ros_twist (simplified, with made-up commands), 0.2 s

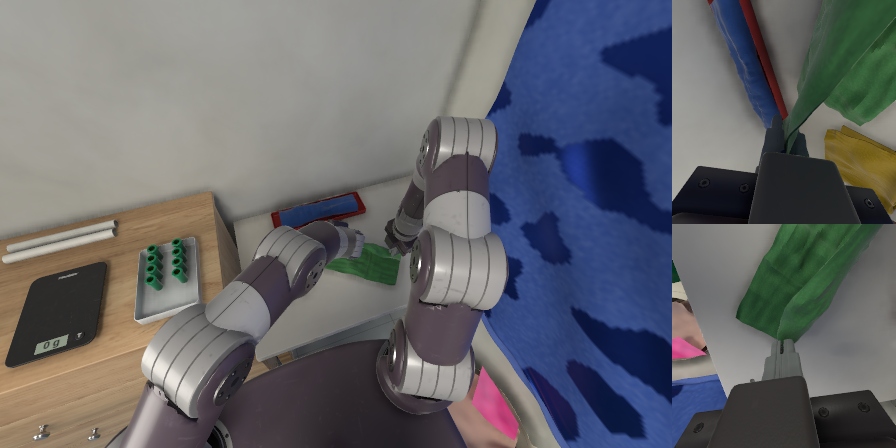R 383 -353 108, 13 -2 -99, 98 12 13, 2. L 515 -178 107, 70 5 -71, -65 47 -61, 6. Base. Head -20 52. Camera 13 -28 829, 58 -21 -79, -34 -94 0

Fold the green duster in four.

right_twist: {linear: {x: -0.063, y: 0.041, z: -0.065}, angular: {x: 0.02, y: 0.16, z: 0.00}}
right_gripper: {position: 0.000}
left_twist: {linear: {x: -0.064, y: 0.052, z: -0.067}, angular: {x: 0.04, y: 0.03, z: 0.01}}
left_gripper: {position: 0.002}
cmd_vel: {linear: {x: 0.000, y: 0.000}, angular: {z: 0.00}}
head: {pan: 0.00, tilt: 0.00}
